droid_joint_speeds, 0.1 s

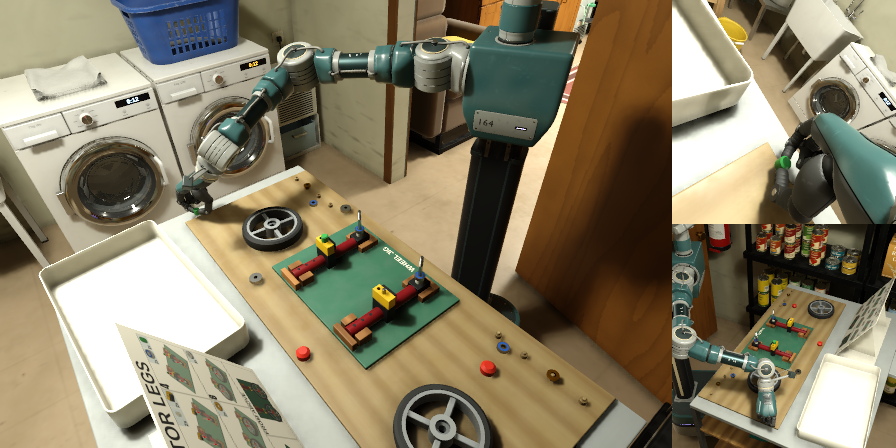R joints 75 81 -91 78 52 -72 93, 465 -641 26, 0 0 -100, 10 -100 0, 3, tips 18 33 107, 19 58 109, 7 44 67, -10 40 60, -21 39 54. Torso joints 684. Base. Camera 1060 118 703, -67 -39 -64, -47 88 -5

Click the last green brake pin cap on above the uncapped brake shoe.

[0.15, 0.09, 0.17, 0.56, -0.07, -0.39, -0.03, 1.00, 0.000, 0.000, 0.000, -0.002, 0.011, 0.000, 0.000, 0.000, -0.018, 0.000, 0.000, 0.000, -0.003, 0.010, -0.012, 0.000, 0.000, 0.000, 0.00]
